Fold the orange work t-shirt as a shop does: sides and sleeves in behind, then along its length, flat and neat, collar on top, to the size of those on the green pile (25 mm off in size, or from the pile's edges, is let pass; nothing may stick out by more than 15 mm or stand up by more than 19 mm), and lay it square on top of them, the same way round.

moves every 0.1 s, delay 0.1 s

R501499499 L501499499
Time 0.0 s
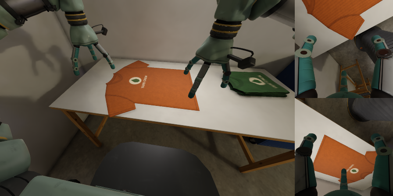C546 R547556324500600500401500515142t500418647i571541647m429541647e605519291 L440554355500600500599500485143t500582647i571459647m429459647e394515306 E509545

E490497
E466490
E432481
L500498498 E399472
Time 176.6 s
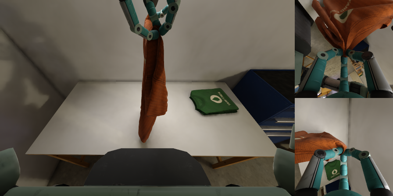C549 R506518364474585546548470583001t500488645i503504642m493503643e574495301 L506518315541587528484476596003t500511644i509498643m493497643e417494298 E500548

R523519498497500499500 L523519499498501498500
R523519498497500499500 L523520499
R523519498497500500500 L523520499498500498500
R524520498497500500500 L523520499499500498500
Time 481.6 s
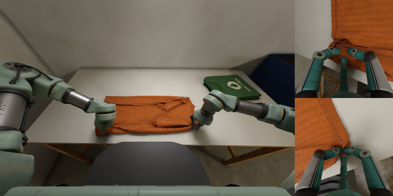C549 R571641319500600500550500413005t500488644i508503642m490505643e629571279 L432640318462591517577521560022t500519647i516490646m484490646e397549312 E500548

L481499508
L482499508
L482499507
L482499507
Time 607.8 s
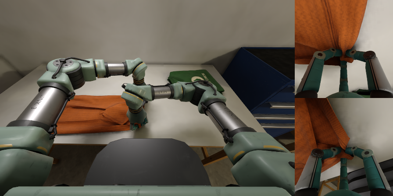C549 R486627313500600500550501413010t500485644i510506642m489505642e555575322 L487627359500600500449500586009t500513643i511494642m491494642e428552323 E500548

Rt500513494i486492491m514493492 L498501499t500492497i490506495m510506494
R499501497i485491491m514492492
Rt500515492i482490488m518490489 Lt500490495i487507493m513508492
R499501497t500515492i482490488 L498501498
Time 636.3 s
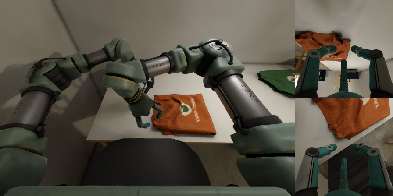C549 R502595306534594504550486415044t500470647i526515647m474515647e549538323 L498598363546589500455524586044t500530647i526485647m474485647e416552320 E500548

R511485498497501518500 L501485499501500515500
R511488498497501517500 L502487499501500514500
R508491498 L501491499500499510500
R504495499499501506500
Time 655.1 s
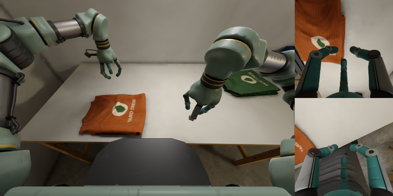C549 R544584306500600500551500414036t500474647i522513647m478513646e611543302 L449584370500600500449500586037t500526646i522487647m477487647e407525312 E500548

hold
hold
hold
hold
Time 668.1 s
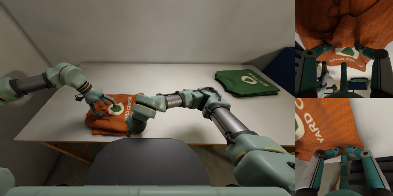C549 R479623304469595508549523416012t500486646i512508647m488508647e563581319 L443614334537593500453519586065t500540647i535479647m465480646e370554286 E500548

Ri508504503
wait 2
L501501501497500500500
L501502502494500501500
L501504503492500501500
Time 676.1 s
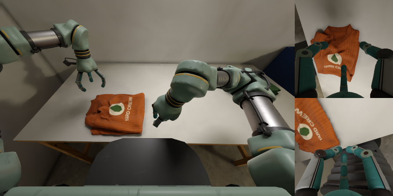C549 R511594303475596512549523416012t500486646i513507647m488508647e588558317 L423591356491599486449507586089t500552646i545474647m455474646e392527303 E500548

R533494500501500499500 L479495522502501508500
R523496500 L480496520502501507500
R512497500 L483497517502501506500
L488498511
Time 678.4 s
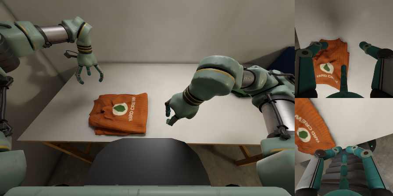C549 R523592304477596513549523416012t500486646i513507647m488508647e601557311 L417589368480597490450499587089t500552646i545474647m455474646e401525309 E500548

L514498499 B499511500
L515498498 B500511500
L515499498 B500512501
L516500499 B500513501
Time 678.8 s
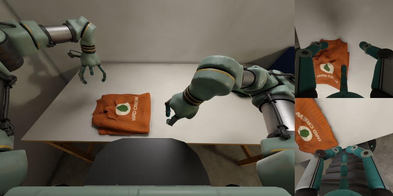C549 R523592304477596513549523416012t500486646i513507647m488508647e601557311 L421589368480597490450499587089t500552646i545474647m455474646e403525310 E500548

L517499499 B500513500
L517498499 B500513500
L519498499 B499514500
L519498499 B499515500
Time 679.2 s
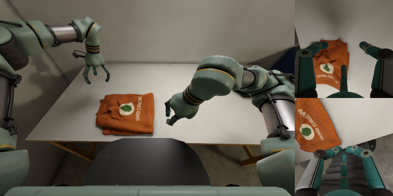C549 R523592304477596513549523416012t500486646i513507647m488508647e601557310 L427589368480597490450499587089t500552646i545474647m455474646e406525311 E500548

L519499498 B500515500
L519499499 B500516500
L521499500 B500516500
L522499500 B500517500
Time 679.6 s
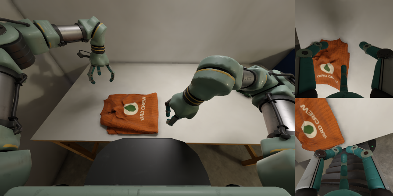C549 R523592304477596513549523416012t500486646i513507647m488508647e601557311 L433589368480597490450499587089t500552646i545474647m455474646e409525313 E500548

L521498499 B500517501
L522499498 B499517501
L521499498 B499517500
L523499498 B500518500
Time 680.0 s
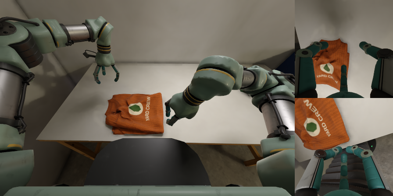C549 R523592304477596513549523416012t500486646i513507647m488508647e601557310 L440589368480597489450499587089t500552646i545474647m455474646e414525315 E500548

L523498499 B500518500
L523499500 B500518500
L523499500 B500518500
L523499499 B500518500
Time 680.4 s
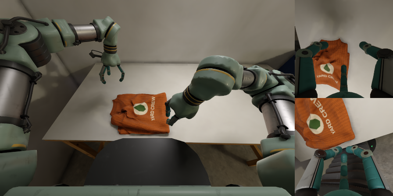C549 R523592304477596513549523416012t500486646i513507647m488508647e601557310 L448589368480597489450499587089t500552646i545474647m455474646e419525317 E500548

L523499499 B499518501
L523499498 B499518501
L523498498 B500518500
L523498499 B500518500
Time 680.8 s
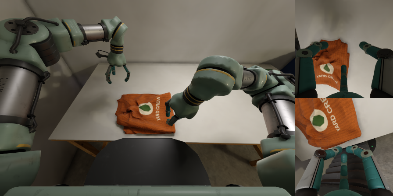C549 R523592304477596513549523416012t500486646i513507647m488508647e600557310 L455589368480597490450499587089t500552646i545474647m455474646e424525318 E500548

L523499500 B500518500
L523499499 B499518500
L522499498 B500518500
L522499498 B500517500
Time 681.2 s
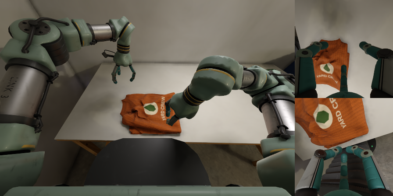C549 R523592304477596513549523416012t500486646i513507647m488508647e600557310 L463589368480597489450499587089t500552646i545474647m455474646e430526319 E500548

L521499499 B500517500
L521499500 B499517501
L521499499 B499517501
L520498498 B500516500
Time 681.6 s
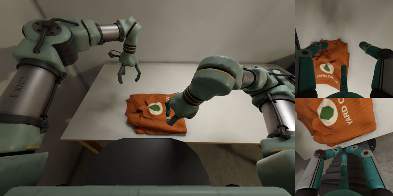C549 R523592304477596513549523416012t500486646i513507647m488508647e600557310 L470589368480597489450499587089t500552646i545474647m455474646e436526320 E500548

L520499498 B500516500
L520499499 B500515500
L519499499 B500515500
L518498499 B500514500
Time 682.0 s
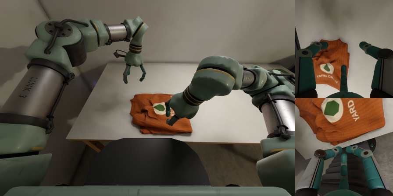C549 R523592304477596513549523416012t500486646i513507647m488508647e600557311 L477589368480597489450499587089t500552646i545474647m455474646e443527321 E500548

L517499499 B500514500
L516499499 B499513500
L516499498 B499513500
L515499498 B500512501
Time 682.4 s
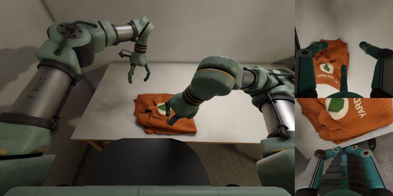C549 R523592304477596513549523416012t500486646i513507647m488508647e600557310 L483589369480597489450499587089t500552646i545474647m455474646e449528321 E500548

L515498498 B500512501
L514499499 B500511500
L513499499 B500510500
L512499498 B500509500
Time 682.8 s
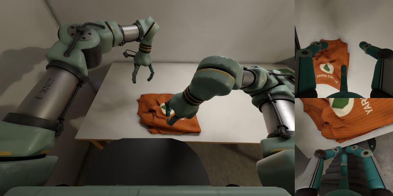C549 R523592304477596513549523416012t500486646i513507647m488508647e600557310 L488589369480597489450499587089t500552646i545474647m455474646e454528321 E500548

L510499498 B500509500
L510499498 B500509500
L508499498 B500508500
L507499498 B500507500
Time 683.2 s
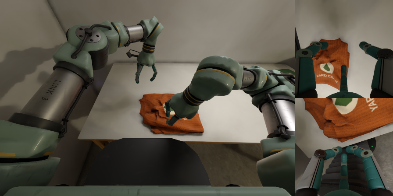C549 R523592304477596513549523416012t500486646i513507647m488508647e600557311 L492589369480597489450499587089t500552646i545474647m455474646e459529320 E500548

L507499498 B500506500
L506499498 B500505500
L505499498 B500504500
L504499498 B500503500
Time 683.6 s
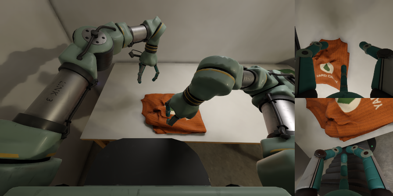C549 R523592304477596513549523416012t500486646i513507647m488508647e600557311 L495589369480597489450499587089t500552646i545474647m455474646e462530320 E500548

B500502500
L501499498 B500502500
hold
hold
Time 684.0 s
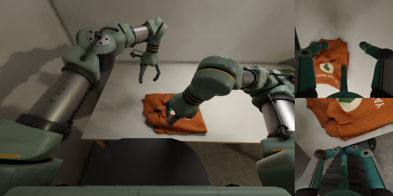C549 R523592304477596513549523416012t500486646i513507647m488508647e600557311 L496589369480597489450499587089t500552646i545474647m455474646e464530320 E500548

hold
hold
R494499502t500498500i501500500m499500500 L498502497t500498500i498501500m502502500
R488500505t500497500i502501500m497501500 L497505496t500493500i492505500m508505500
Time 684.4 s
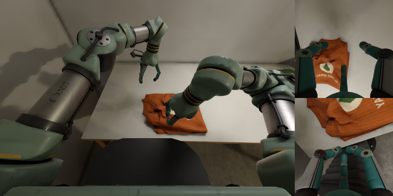C549 R522592304477596513549523416012t500486646i513507647m488508647e600557311 L497589369480597490450499587089t500552646i545474647m455474646e464530320 E500548

R482501508 L496509495t500498500i498501500m502501500
R480502509t500497500i503502500m497502500 L496510495t500491499i489507499m511506499
R479503510m498501500 L496512494t500497500i498501500m502501500
R479505510t500497500i503502500m497501500 L496512494t500494499i493504499m507504499
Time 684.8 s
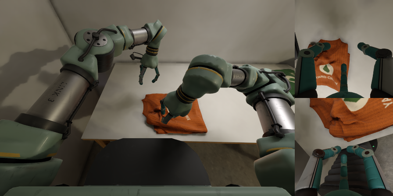C549 R517593306477596513549523416019t500483646i515509647m485509647e596557313 L496592368480597490450499587074t500546646i538478646m462478646e462531320 E500548

R478506510m498501500 L496514494t500498500i499500500m500500501
R478507510t500497500i502501500m497502500 L496514494t500495500i493504499m506504499
R478508510 L496515494t500498501i499501501m501501501
R478510510t500497500i503502500m497502500 L496515495t500497500i495503499m505503499
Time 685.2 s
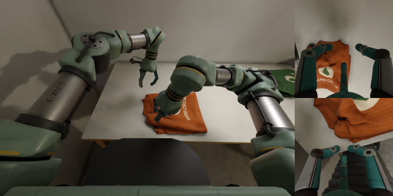C549 R511595310477596513549523416025t500480646i518510647m482510647e590558316 L495597367480597490450499587064t500541646i534480646m466480646e459533321 E500548

R479511509i502501500m498501500 L496516495t500489498i487508497m514508497
R480512508t500497500i503502500m497501500 L497516495t500495500i496502500m504502500
R482513508m498501500 L497517495t500497501i500500501
R483514507501501500500t500497500i503502500m497501500 L498516496t500499501i499501501m501501501
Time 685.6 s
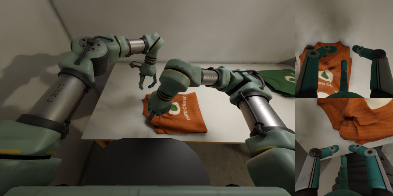C549 R504599314477596513549523416031t500477646i520512647m480512647e584560318 L494603365480597490450499587047t500534646i526485645m474485645e456536322 E500548

R484515507i502501500m498501500 L498517496i500500501m500500501
R485515506m499501500 L498517497t500496499i496502499m504502499
R488515505 L498517497t500489497i487507496m513507496
R489516504 L498517498500501500500t500496500i497502500m504502500
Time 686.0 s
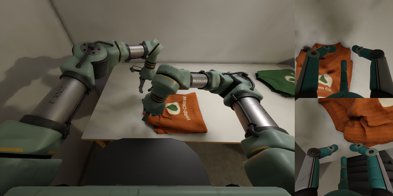C549 R499604316477596513549523416036t500474646i522513647m478513647e579563319 L494609365480597489450499587045t500531646i526485646m474485646e455539323 E500548

R490518503 L499517498t500498501i499501501
R491520503 L499516498t500503502m497499502
R493521502 L500516498t500496499i495503498m505503498
R494522502 L500515498t500499500i499500500m501501500
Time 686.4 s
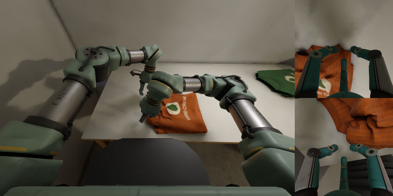C549 R496611318477596513549523416036t500474646i522513647m478513647e577567320 L494615365479597489451499587037t500528646i522488646m478488646e455543323 E500548

R496521501 L499514498t500495498i494503498m506503498
R498521500 L499513499t500500501i501499501m499499501
R499519499 L499513499i503498502m497498502
R500518499500500499500 L499512499m495497502
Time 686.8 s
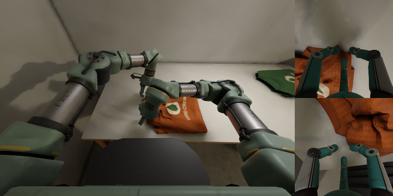C549 R495618318477596514549523416036t500474646i522513647m478513647e576572319 L494620365479597489451499587029t500525646i518489645m482489645e455547324 E500548

R500516499 L500511498
R499514499 L499510498
R499509499
R499505498 L499503499
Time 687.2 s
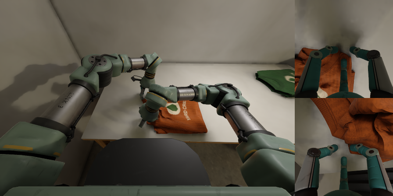C549 R495624318478597513549523416036t500474646i522513646m478513647e576576318 L494624365480597489451499587035t500526647i522487647m478487646e455549324 E500548

R499502496
R498501493
R498501491i501502501
R498500489 Lm498499501
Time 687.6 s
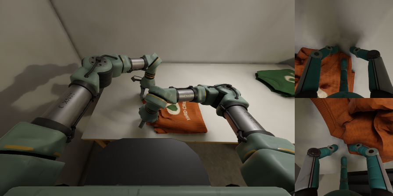C549 R495624318478597514549523416035t500474646i522511646m478513647e576576318 L494624365480597490451499587035t500526647i522487647m479487646e455550324 E500548

R498500489i501504502 Lm497499502
R498500488i502505502
R498500489
R498500489i502505502 Lm496499502
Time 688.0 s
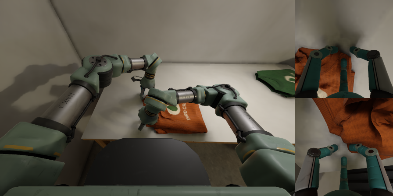C549 R494624315478597514549523416035t500474646i522511646m478513647e575577318 L494624365480597490451499587035t500526647i522487647m479487646e455550324 E500548

R498501489i502506502
R498501488
R498501488i502506501 Lm495499502
R498501488i502507501
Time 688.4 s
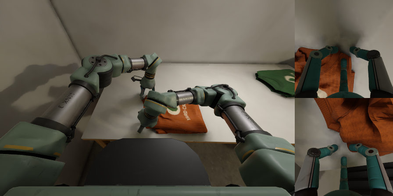C549 R494624312478597514549523416035t500474646i522511646m478513647e574577318 L494624365480597490451499587035t500526647i522487647m479487646e455550324 E500548

R498501489
R498501489i502507502 Lm494498502
R498501489
R498501488i501507502
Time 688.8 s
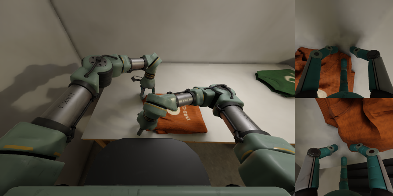C549 R493624309478597514549523416036t500474646i523512646m478513647e572577319 L494624365480597490451499587035t500526647i522487647m479487646e455550324 E500548

R498501488
R498501489
R498501491 Lm494498503
R499501494 Lm493498503
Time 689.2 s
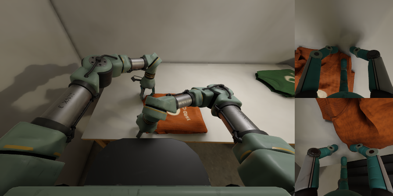C549 R492624306478597514549523416036t500474646i522513646m478513647e571577319 L494624365480597490451499587035t500526647i522487647m478487646e455550324 E500548

Ri502506502
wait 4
R500501497 Lm492498502
R500501496
R499501494i503506503 L498501499
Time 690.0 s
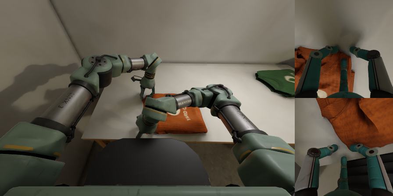C549 R492624305478597514549523416036t500474646i522513646m478513647e570577319 L494624365480597490451499587035t500526647i522487647m478487647e455550324 E500548

R499501494 L498501500
R499501493
R499502494
R499502493e500508498 L499501500
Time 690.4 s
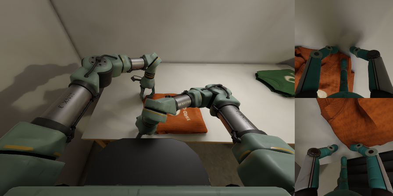C549 R492624303478597514549523416036t500474646i523513647m478513647e569578319 L494624365480597490451499587036t500526647i522487647m478486647e455550324 E500548

R499502494i502506501
L499502500
R500501496i502507501 L499501500m492500502
R500497497 L499497499
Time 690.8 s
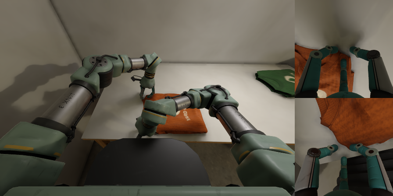C549 R492624302478597514549523416036t500474646i523512647m478513647e568579319 L494624366480597490451499587036t500526647i522487647m478486647e456550324 E500548

R500492498 L499492499
R500487498 L499487499m493500502
R500484499i502503501 L499484499
R500483498i500497499 L499483498m502500500
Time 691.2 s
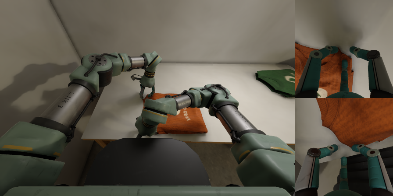C549 R492622301478597513549523416039t500474646i524519648m478513647e568578319 L494622365480597490451499587040t500526647i522487647m471486648e456549324 E500548

R499483498i498495499 L499483498m506501499
R499484499i498495499 L499483498m506501498
R499484499 L499484498m505501498
L500488498
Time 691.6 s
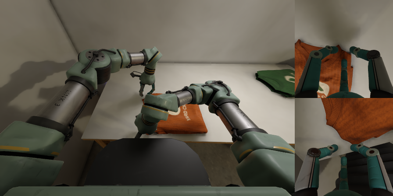C549 R492617301478597513549523416036t500474646i523514647m478513647e567574320 L494617365479597490451499587037t500526647i522487647m476487647e455545324 E500548

R500493499
hold
hold
hold
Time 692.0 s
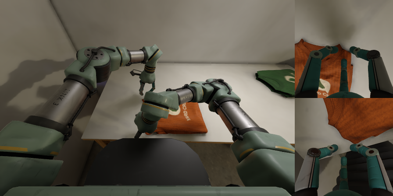C549 R492614301478597513549523416036t500474646i523513647m478513647e567572321 L494614365480597490451499587036t500526647i522487647m477487646e455543323 E500548

hold
hold
R499499499 L498499498
R498499499 L497499498
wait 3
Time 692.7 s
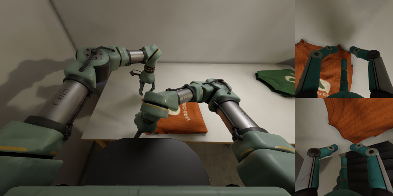C549 R492614301478597513549523416036t500474646i523513647m478513647e566572321 L493615365480597490451499587036t500526647i522487647m477487646e455543324 E500548

L500499498
hold
R500498499t500498500i501500499m498501500 L500498498t500502500i502499500m499499500
R502493500500500501500 L500494498501500500500
R505486500t500497500i502501500m497501500 L500489498502500499500t500503500i503499500m498498500
R508480500500500502500i502501500 L500484498i502499500m498499500
R511476500t500497500i503502500m498501500 L501482498502499498500t500503500i503499500m497498500
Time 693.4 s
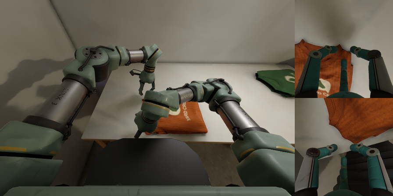C549 R492613302477596513549523416039t500472646i523514646m476514647e567571321 L493613365480597490451498587039t500528647i524486647m476486646e454542323 E500548

R513476501500499502500t500498500 L502480498502499498500i502499500m498499500
R515476502t500497500i503502500m498502500 L503479499503500497500t500503500i503498500m497498500
R518477502500500502500 L504478499503500497500m498499500
R520479502500500502500t500497500i503501500m497502500 L505478498503500497500t500503500i503498500m497499500
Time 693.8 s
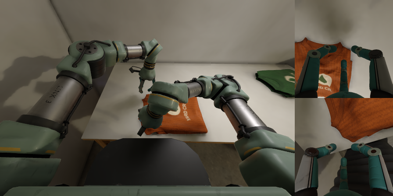C549 R496606302475596513549524416045t500469646i526515646m474515647e572567321 L494608365482598493450497587045t500531647i526485647m474485646e452539323 E500548

R522481503500500502500i502501500 L506478498m498499500
R524483504500499502500t500497500i503501500m497502500 L507479498502500498500t500503500i502499500m497498500
R525485504500499502500i502501500m498501500 L509479499503500497500m498499500
R526486504500500502500t500497500i503502500m497501500 L510480499503500497500t500503500i502499500m497498500
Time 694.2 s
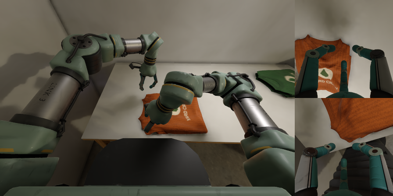C549 R503599304473595513548525416051t500466646i529517646m471517647e581563319 L496601365485599495450496587052t500534647i529483647m471483646e451534322 E500548

R526488504500500502500i502501500m498501500 L511481500503500497500m498499500
R526490504500500502500t500498500i502502500m497501500 L511483500t500503500i503498500m498499500
R525493504m498501500 L511485500502500498500
R523495504500500501500t500499500i501501500 L510487499502500498500t500501500m499499500
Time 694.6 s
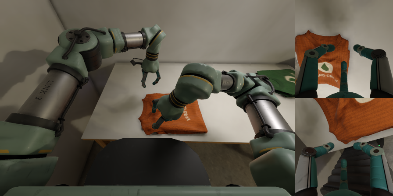C549 R512595305470595513548527416057t500463646i532518647m468518647e592562314 L500595366488599499450495587057t500537647i531482647m468482647e452531322 E500548

R515497502
hold
hold
hold
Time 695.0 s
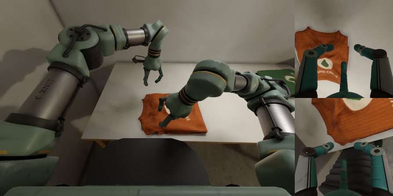C549 R518594306469594513548527416059t500462647i532519647m467519647e600562310 L502592366489599500450494586060t500538647i533481647m467481647e453530321 E500548

hold
hold
R500498499 B500498500
B500491500
